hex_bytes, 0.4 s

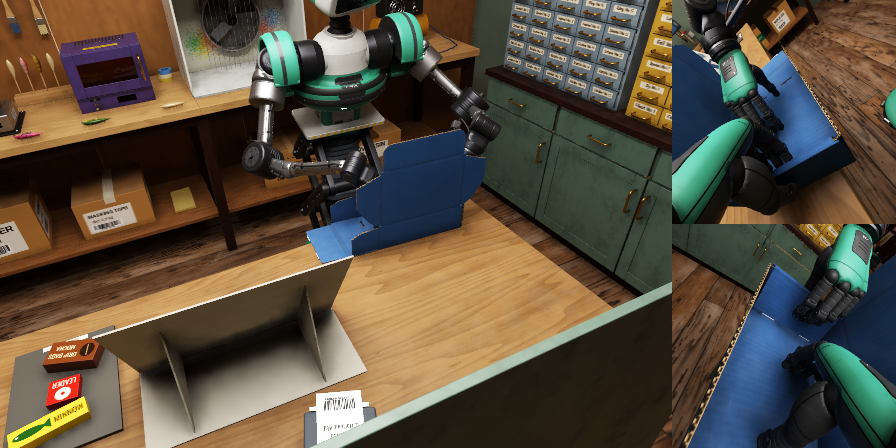R 114 768 1069, 2 100 -1, 99 -2 13, 83, tips 15 -3 125, 21 96 126, 4 95 125, -13 97 121, -27 97 106. L 256 736 1125, 0 100 -3, 92 1 40, 25, tips 12 -26 125, 20 -65 126, 4 -66 126, -12 -66 122, -28 -64 109. Base. Camera 1584, -4 58 81, 100 6 0

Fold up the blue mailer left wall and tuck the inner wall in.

80080080080080080027280080080080080080080080E7F78008008008008008008078048018008008008CC8188297F98077887EC8007977F87FF7C1800801795801800800800
